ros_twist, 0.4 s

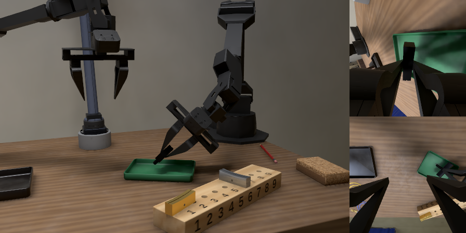R 289 -14 197, -6 -1 -100, -4 100 -1, 66. L 310 134 54, -29 -65 -70, 42 57 -70, 15. Camera 1049 -109 292, -92 33 -19, 34 94 -1

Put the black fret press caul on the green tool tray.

right_twist: {linear: {x: 0.000, y: 0.000, z: 0.000}, angular: {x: 0.00, y: 0.00, z: 0.00}}
right_gripper: {position: 0.066}
left_twist: {linear: {x: 0.000, y: -0.001, z: -0.033}, angular: {x: 0.00, y: 0.00, z: 0.00}}
left_gripper: {position: 0.005}
